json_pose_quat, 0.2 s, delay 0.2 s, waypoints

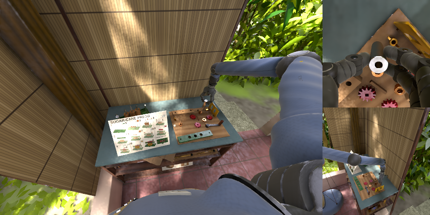R 824 -640 120, 0 0 -100, -81 -59 0, 18, tips 0 -21 176, 15 21 178, -15 20 177. Base. Head -13 46. Camera 136 -28 869, 68 -15 -72, -22 -98 0
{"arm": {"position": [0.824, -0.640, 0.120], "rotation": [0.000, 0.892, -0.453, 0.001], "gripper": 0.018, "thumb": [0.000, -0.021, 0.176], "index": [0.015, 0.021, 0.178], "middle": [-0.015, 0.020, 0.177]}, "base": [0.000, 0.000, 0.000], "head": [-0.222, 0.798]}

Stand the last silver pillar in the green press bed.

{"arm": {"position": [0.828, -0.580, 0.150], "rotation": [0.001, 0.892, -0.452, 0.000], "gripper": 0.003, "thumb": [0.000, -0.012, 0.174], "index": [0.015, 0.013, 0.176], "middle": [-0.015, 0.014, 0.175]}, "head": [-0.219, 0.798]}
